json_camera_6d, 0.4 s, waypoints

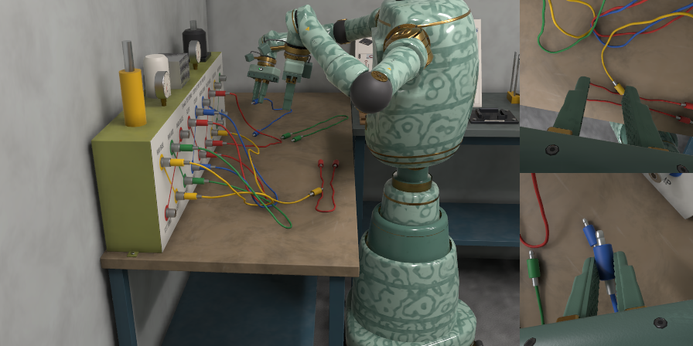R -7 -268 2308, -23 97 3, -80 -21 56, 16. L 72 -182 1652, -16 90 40, 12 -38 92, 34. Base. Camera 1586, -3 -92 -39
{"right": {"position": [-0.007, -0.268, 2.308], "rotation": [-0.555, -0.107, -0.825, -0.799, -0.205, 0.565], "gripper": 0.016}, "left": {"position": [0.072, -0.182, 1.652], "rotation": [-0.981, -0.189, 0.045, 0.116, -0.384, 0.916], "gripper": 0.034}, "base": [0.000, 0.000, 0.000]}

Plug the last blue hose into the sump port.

{"right": {"position": [-0.013, -0.274, 2.284], "rotation": [-0.811, -0.211, -0.545, -0.472, -0.313, 0.824], "gripper": 0.000}, "left": {"position": [0.072, -0.182, 1.651], "rotation": [-0.981, -0.191, 0.042, 0.114, -0.382, 0.917], "gripper": 0.034}, "base": [0.000, 0.000, 0.000]}
